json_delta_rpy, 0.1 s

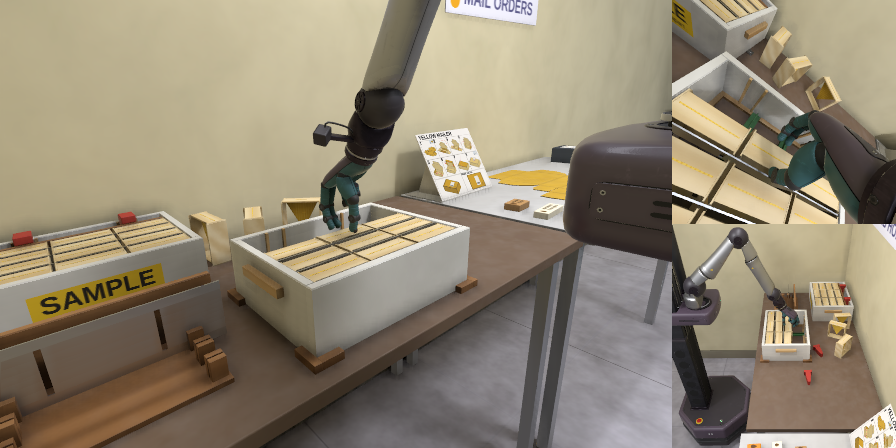R 565 49 918, -11 0 -99, 99 -2 -11, 43, tips 16 17 125, 24 75 126, 7 75 126, -10 43 56, -22 41 51. Base. Camera 20 496 1145, 75 -59 -31, -63 -78 -5

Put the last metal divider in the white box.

{"arm": {"position": {"x": 0.2, "y": -0.2, "z": 5.2}, "grip": 0.45, "ring": {"ring_x": 0.0, "ring_y": -2.3, "ring_z": 3.2}}}
